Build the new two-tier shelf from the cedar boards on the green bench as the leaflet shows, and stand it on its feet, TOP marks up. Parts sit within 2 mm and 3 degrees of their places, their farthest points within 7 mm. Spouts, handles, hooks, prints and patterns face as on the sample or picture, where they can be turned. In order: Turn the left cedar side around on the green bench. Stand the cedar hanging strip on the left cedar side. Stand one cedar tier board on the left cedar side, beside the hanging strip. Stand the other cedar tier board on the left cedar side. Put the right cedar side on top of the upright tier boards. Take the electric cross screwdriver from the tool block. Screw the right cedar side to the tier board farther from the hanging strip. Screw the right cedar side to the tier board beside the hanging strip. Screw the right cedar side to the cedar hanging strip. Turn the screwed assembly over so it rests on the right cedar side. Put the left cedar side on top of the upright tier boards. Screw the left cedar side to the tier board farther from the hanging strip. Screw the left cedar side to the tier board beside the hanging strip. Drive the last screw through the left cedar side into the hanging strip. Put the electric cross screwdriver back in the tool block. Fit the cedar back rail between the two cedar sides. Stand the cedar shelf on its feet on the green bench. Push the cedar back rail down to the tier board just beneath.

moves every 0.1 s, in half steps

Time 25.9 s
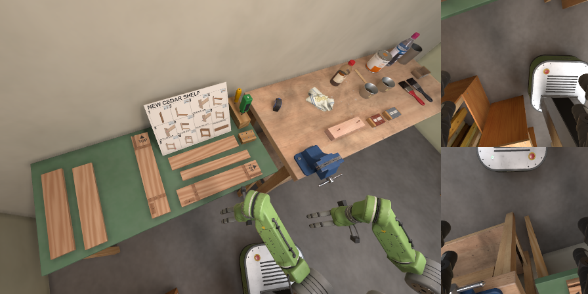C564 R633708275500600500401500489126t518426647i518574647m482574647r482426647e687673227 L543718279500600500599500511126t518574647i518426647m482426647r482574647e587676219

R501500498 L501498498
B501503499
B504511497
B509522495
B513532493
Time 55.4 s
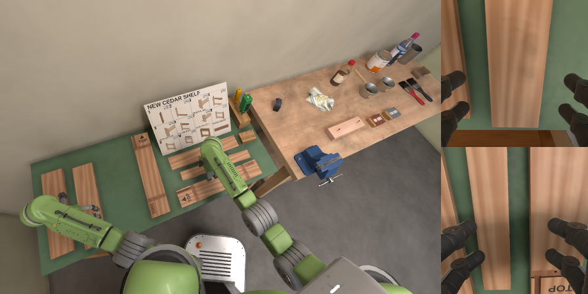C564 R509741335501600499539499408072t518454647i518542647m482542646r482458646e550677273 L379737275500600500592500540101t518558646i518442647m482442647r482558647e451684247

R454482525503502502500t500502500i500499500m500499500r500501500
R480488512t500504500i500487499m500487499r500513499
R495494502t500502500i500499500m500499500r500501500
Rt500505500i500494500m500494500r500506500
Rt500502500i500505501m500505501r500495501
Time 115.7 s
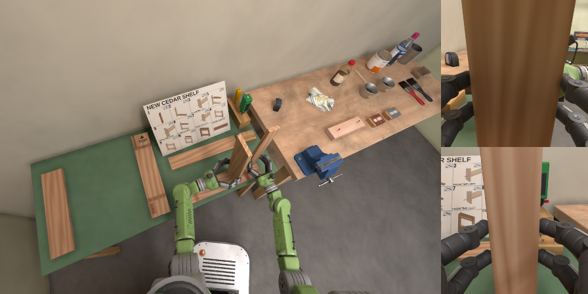C564 R567729349459498591591500541045t518469646i518530646m482531646r482469647e590712216 L538724330591493542542499409082t518550646i518452646m482452646r482550646e490703231

Rt500504499i500495499m500496499r500505499
R499502497t500503499i500496499m500497499r500504499
hold
hold
R501498498t500503500r500503500
hold
Rm500497500
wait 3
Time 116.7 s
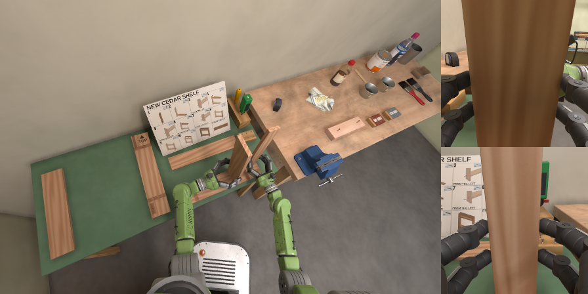C564 R567729349459499591591500541047t518468647i518531646m482531646r482468647e590712216 L538724330591493542542499409082t518550646i518452646m482452646r482550646e490703231

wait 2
Rt500502500i500498500m500498500
Rt500501500i500499500m500499500r500501500
Rt500499500i500501500m500501500r500499500
Rt500498500i500501500m500501500r500498500
Rt500498500i500502500m500502500r500498500
Rt500497500i500503500m500503500r500497500
Ri500503500m500503500r500497500
Ri500503500
hold
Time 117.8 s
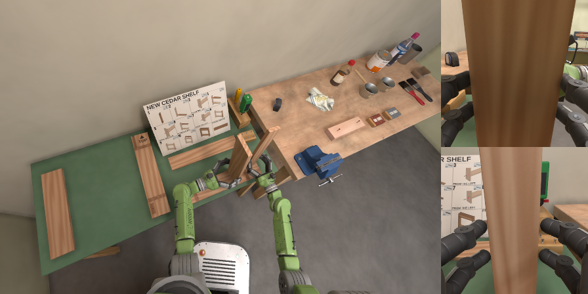C564 R567729349459499591591500541055t518464647i518535647m482535646r482464647e590712216 L538724330591493542542499409082t518550646i518452646m482452646r482550646e490703231

Rm500501500
hold
hold
hold
hold
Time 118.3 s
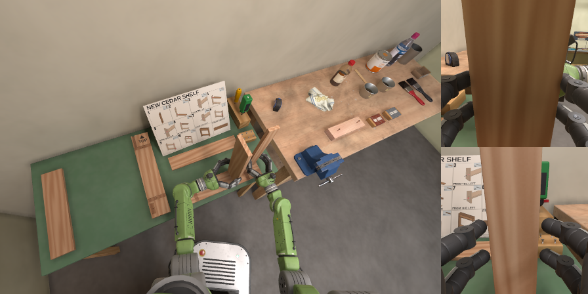C564 R567729349459499591591500541056t518464647i518536647m482536646r482464647e590712216 L538724330591493542542499409082t518550646i518452646m482452646r482550646e490703231

hold
hold
R504498484t500497500i500503500m500503500r500497500
R509500471t500495500i500505500m500505500r500495500
R513500464
